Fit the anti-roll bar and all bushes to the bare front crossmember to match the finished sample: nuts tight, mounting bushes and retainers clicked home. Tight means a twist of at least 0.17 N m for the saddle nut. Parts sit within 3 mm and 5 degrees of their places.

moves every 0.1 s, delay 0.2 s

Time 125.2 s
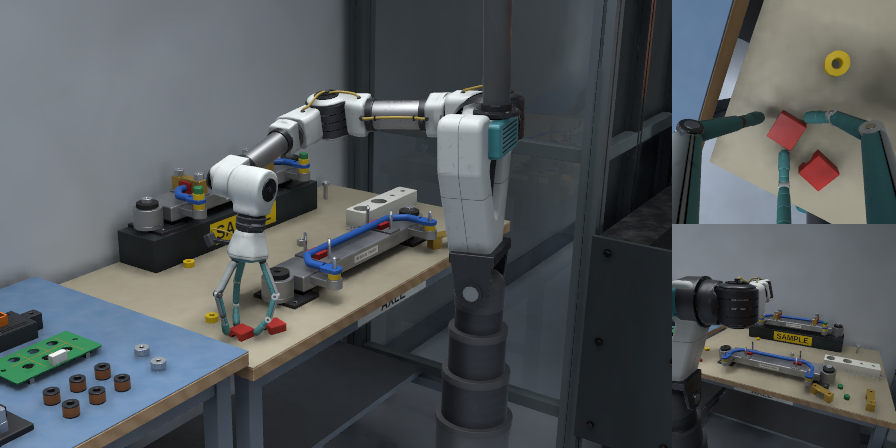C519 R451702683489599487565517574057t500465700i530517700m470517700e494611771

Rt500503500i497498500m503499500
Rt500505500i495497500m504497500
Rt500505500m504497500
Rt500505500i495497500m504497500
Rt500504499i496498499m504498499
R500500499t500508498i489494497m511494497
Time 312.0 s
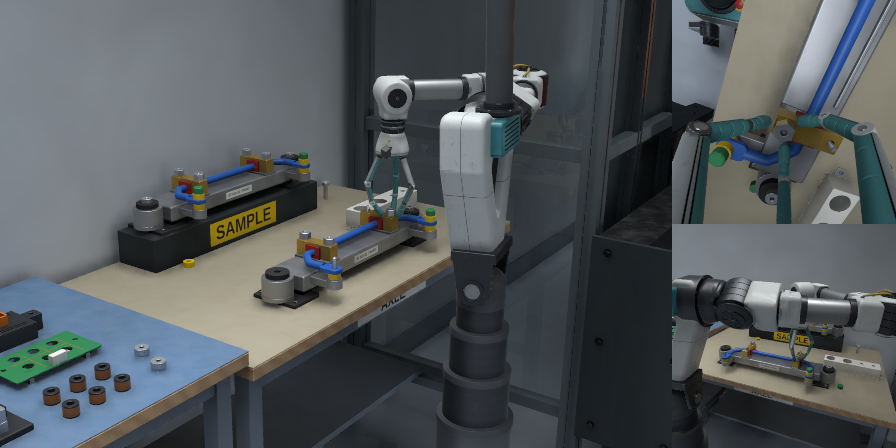C519 R531679807500600501421499562037t500475700i522513699m478513699e615606833

Rt500503500i498499500m502499500
Rt500505500i493496500m507496500
Rt500505500i496498500m504498500
Rt500505500i496498500m504498500
Rt500505500i496498500m503498500
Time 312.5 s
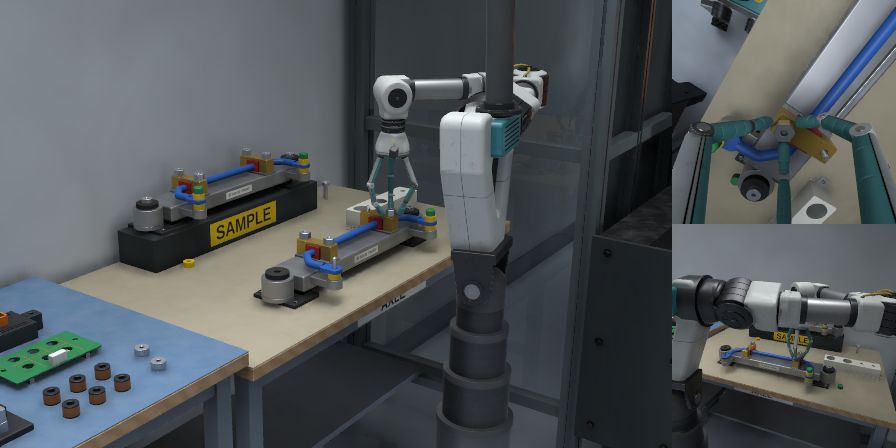C519 R531679806500600501413499550029t500479700i518510699m482510699e615606833

Rt500503499i495497499m505497499
Rt500502500i499499500m501499500
Rt500503499i497498499m503498499
Rt500509498i490494497m509495497
Rt500514496i484490494m516491494
R500499498500504500500t500514495i483490493m517490493
R500499498500523500500
R500499498500544500500m516491494
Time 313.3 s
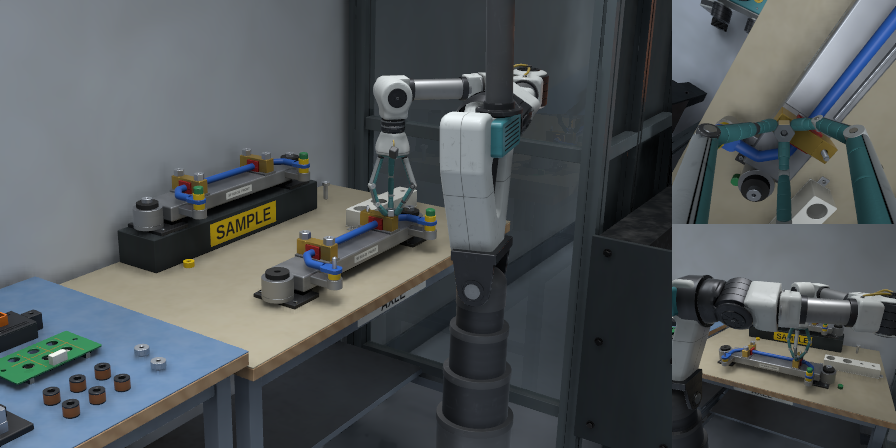C519 R531679806500600501413499550018t500485699i514508699m486508699e615606833

R499499499500561500500
R499499499500568500500t500512496m515490494
R500498499500571500500
R500498498501571500500
R500498498501571501500
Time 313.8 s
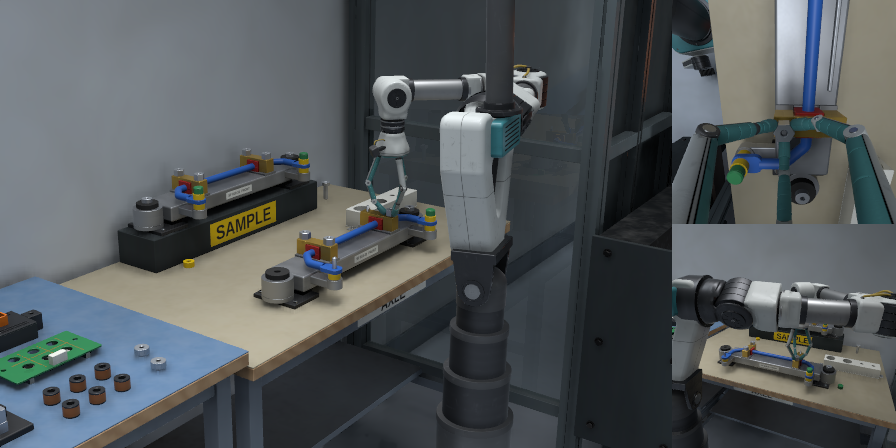C519 R531679806500600500466500594018t500485699i514508699m487508699e615607833

R500499498501571501500
R500498499500571501500
R500498499500571501500
R500498499500571500500
R500498498500571500500
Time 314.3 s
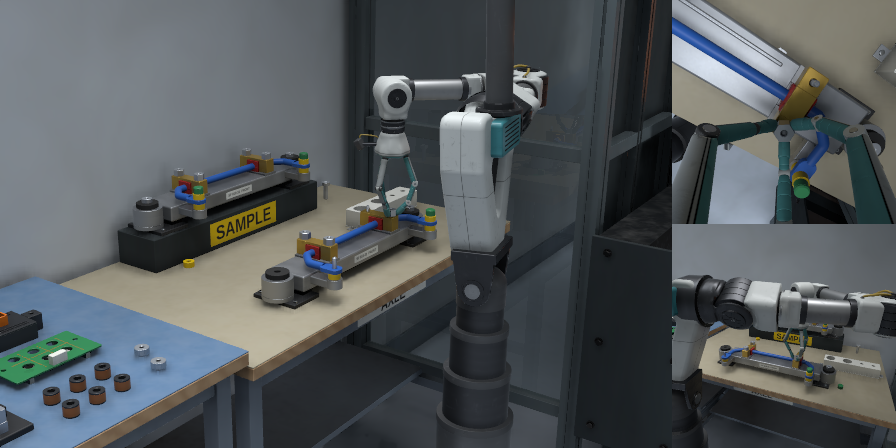C519 R531679806500600501563500578018t500485699i514508699m487508699e615607833

R500498498500571500500
R500498498501571500500
R500498498501571500500
R500498498501571500500
R500498498500571501500
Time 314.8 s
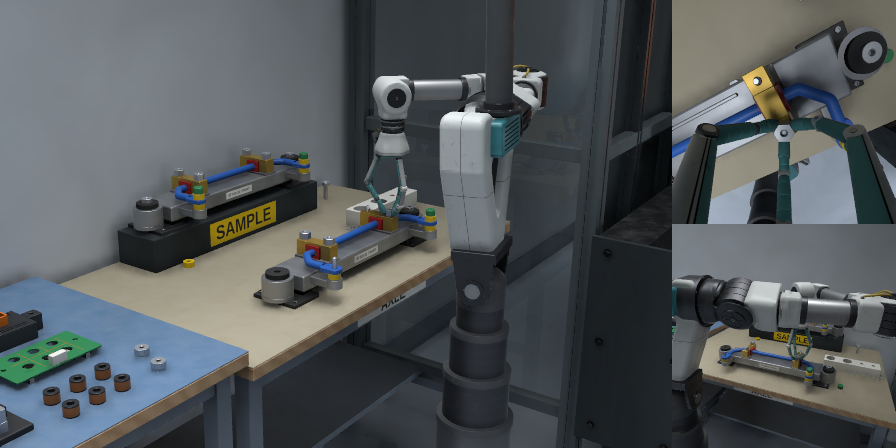C519 R531679806500600500599500487018t500485699i514508699m487508699e615607833

R500498498500571501500i483492493m515490494
R500498498500571501500
R500498498500571500500
R500498498500571500500
R500498498501571500500
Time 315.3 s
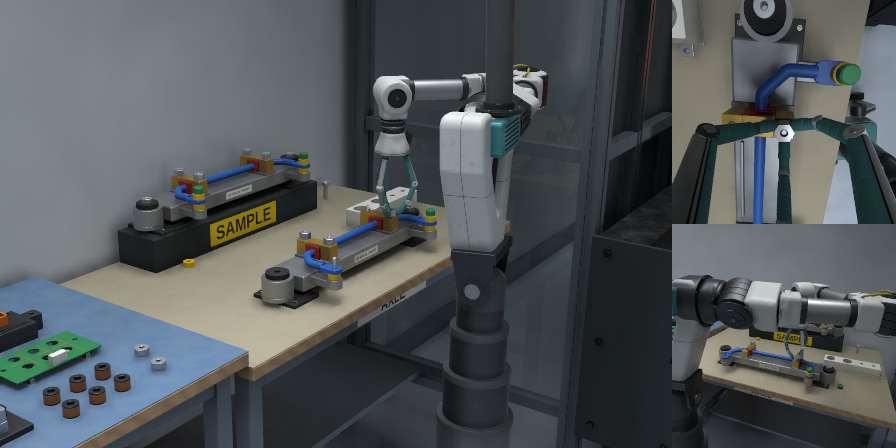C519 R531679806500600500540500408018t500485699i514508699m487508699e615606833

R500498498501571500500
R500498498501571500500
R500498498500571501500
R500498498500567501500t500509497i487494495m512492495
R500498498500548500500t500503499i496498499m504497499
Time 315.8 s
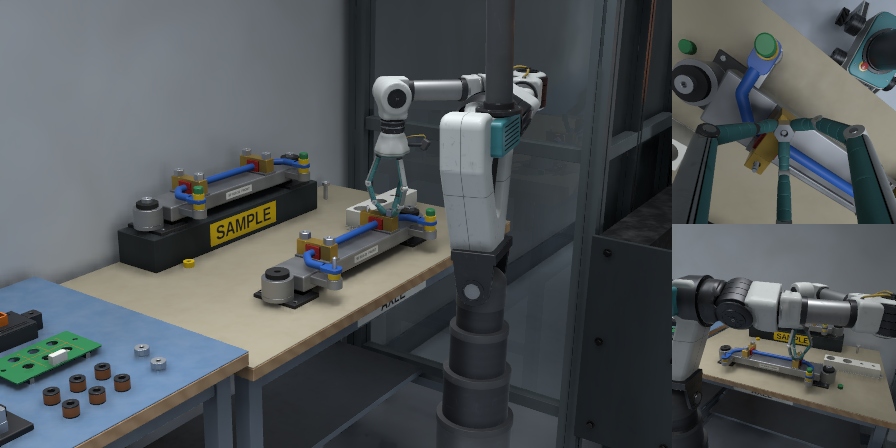C519 R531679806500600501443501418018t500485699i513508699m487508699e615607833

R500498498500526500500t500499500i501500500m499500500
Rt500499500i501501500m499501500
Rt500498500i501501500m498501500
Rt500498500i501501500m498501500
Rt500494500i505503500m495502500
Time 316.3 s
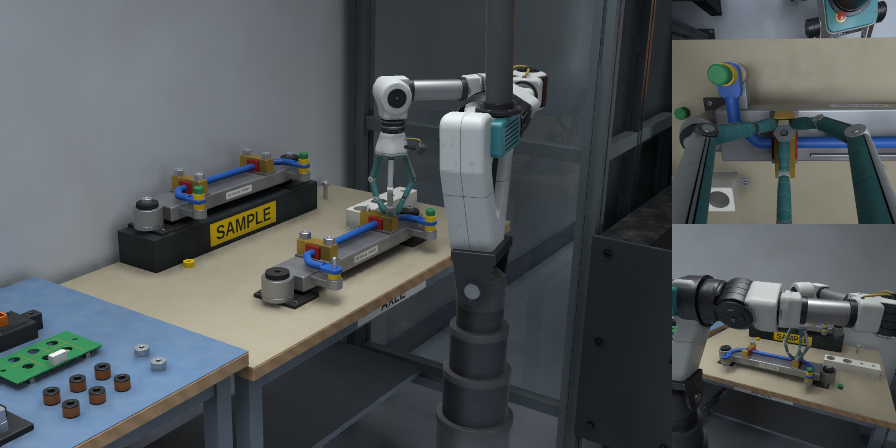C519 R531679806500600501409500458022t500483699i515509699m485509699e615607833

Rt500494500i506503500m495503500
Rt500495500i505503500m495503500
hold
hold
hold
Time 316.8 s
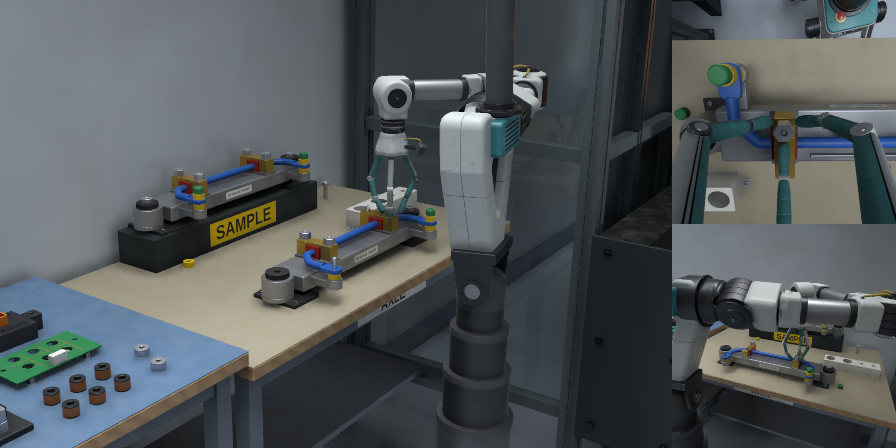C519 R531679806500600501409500458036t500476699i521512699m479512699e615607833

R500499499500477500500
R500499499500455500500t500499500
R500498499500437500500
R500498498500432499500
R499498498500430499500
R499499498500429499500
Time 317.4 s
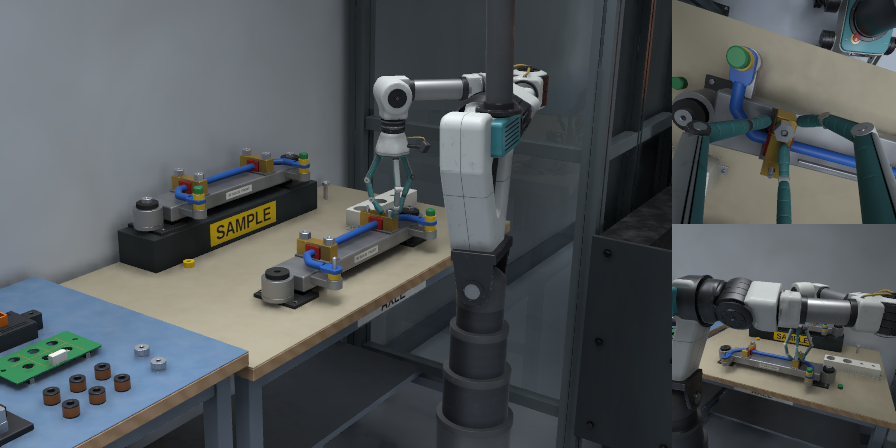C519 R531679806500600500432500427038t500474699i521513699m478513699e615606833

R500499499500429500500
R500499498500430500500
R500499498500430500500
R500499498500430500500
R500499498500430500500
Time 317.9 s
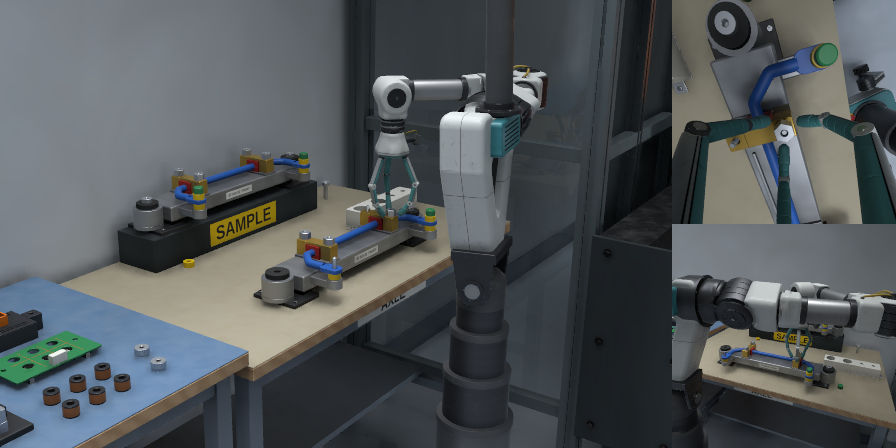C519 R531679807500600500527500404038t500474699i521513699m478513699e615607833

R500498498500430500500
R500498498500430500500
R500498499500429499500
R500499499500429499500
R500499498500429500500
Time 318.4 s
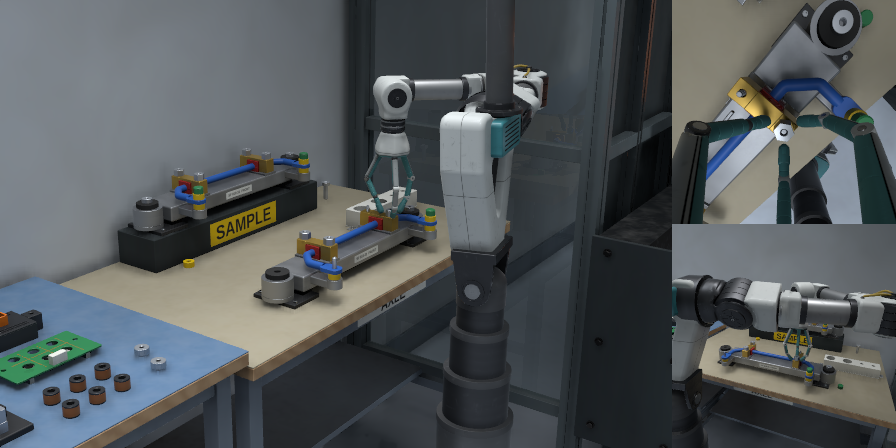C519 R531679806500600500596500471038t500474699i521513699m478513699e615607833

R500499498500430500500
R500499498500430500500
R500499498500430500500
R499499498500430500500
R500498498500430499500
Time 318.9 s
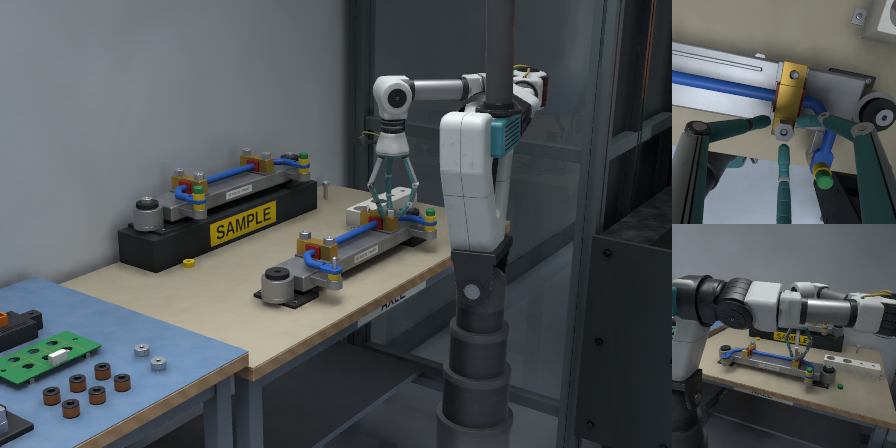C519 R531679806500600501574500567038t500474699i521513699m478513699e615607833

R500498498500430499500
R500498499500429499500
R500499499500429500500
R500499499500430500500
R500499498500434500500
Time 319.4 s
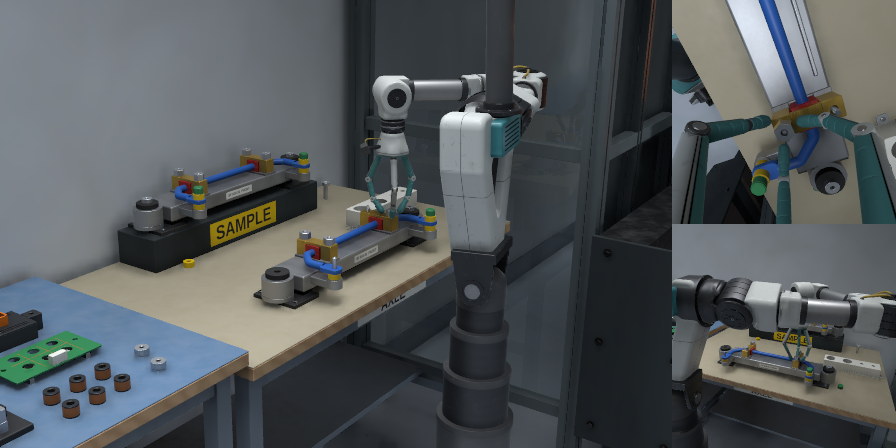C519 R531679806500600501483499598038t500474699i521513699m478513699e615607833

R499499498500452499500
hold
hold
Rt500502500i498499500m502499500
Rt500508500i496497500m507496500
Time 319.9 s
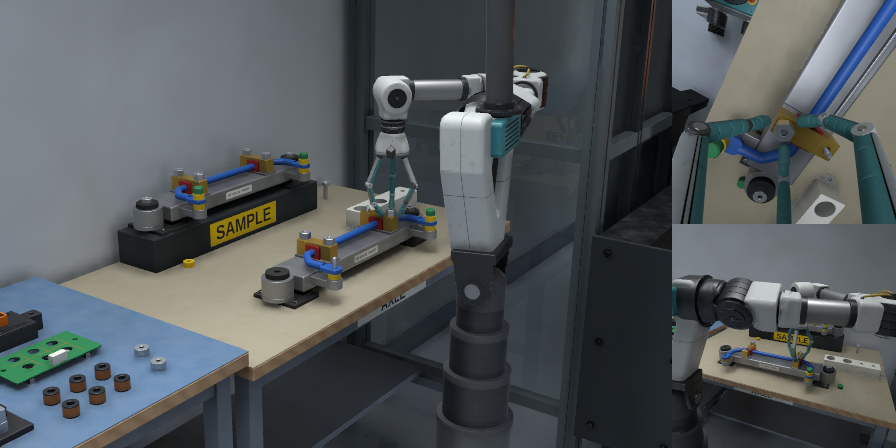C519 R531679806500600501416500555038t500474699i521513699m478513699e615607833

Rt500510500m509495500
Rt500504500i496498500m504498500
Rt500503500i496498500m503498500
Rt500500501i499500500m501500500
Rt500512496i487492495m515491494
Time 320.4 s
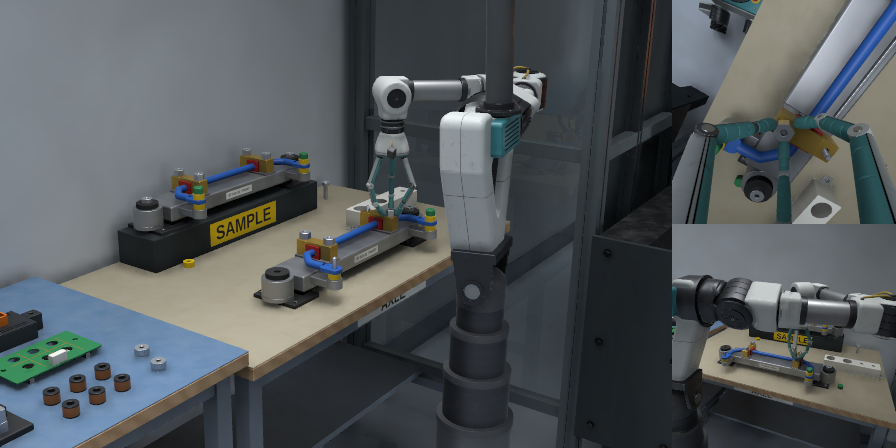C519 R531679806500600501416500554024t500482699i517510699m485509699e614608833

Rt500518493i480488491m522487490
R500498498500503500500i481489492m521488491
R500498498500522501500t500517494i480488492m522487491
R500498498500545501500t500520492i476486489m526484488
R500498498500562501500i475486489
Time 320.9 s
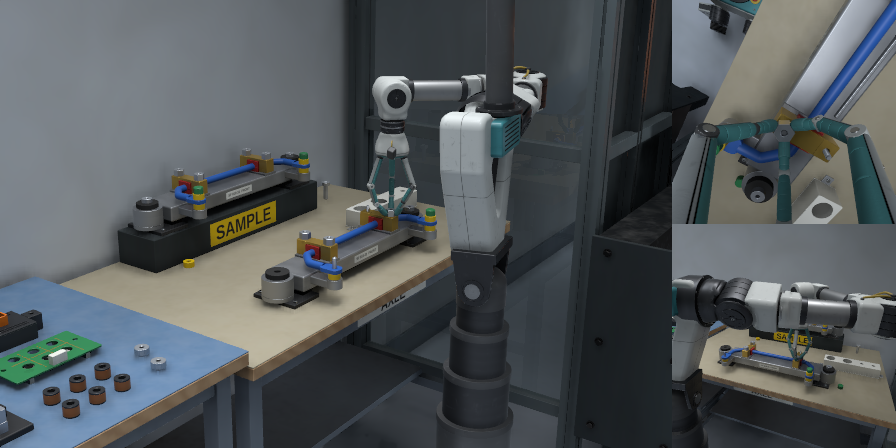C519 R531679806500600501417500555018t500485698i514508698m487508699e615608833

R500498498500569500500
R499498498500570500500m526483488
R499498498500571500500t500524491i470484486m530480485
R499497499500571501500t500527489i466481483m534478482
R500497499501571501500t500530487i463479480m538476479
